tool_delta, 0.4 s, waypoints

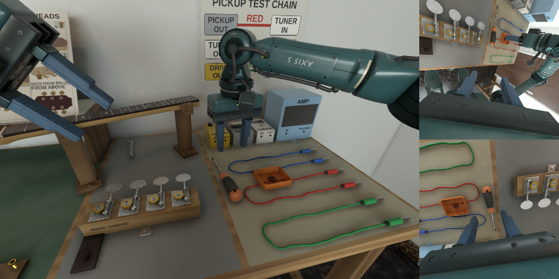R 54 227 381, 0 100 0, -95 0 -32, 50. L -158 89 221, 64 75 15, 73 -66 16, 52. Base. Camera 374, 0 49 87, 100 0 0

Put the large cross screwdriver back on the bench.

done
